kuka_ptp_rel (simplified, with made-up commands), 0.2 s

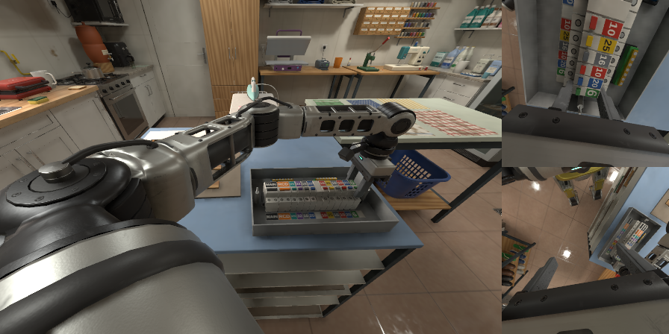R joints 159 17 -106 85 -26 104 -114, 278 -42 442, 0 0 -100, 0 100 0, 110. L joints 84 20 -83 64 83 -92 4, 556 119 68, 1 0 -100, 65 76 1, 43. Torso joints 451. Base. Head 48 39. Camera 96 64 425, 52 58 -63, 74 -67 0

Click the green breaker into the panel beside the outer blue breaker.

R: PTP_REL {A1 0.17, A2 0.14, A3 0.06, A4 0.29, A5 0.08, A6 -0.09, A7 0.15}
L: PTP_REL {A1 0.68, A2 0.10, A3 0.44, A4 0.39, A5 0.24, A6 -0.88, A7 0.25}
L: GRIP(34.4)
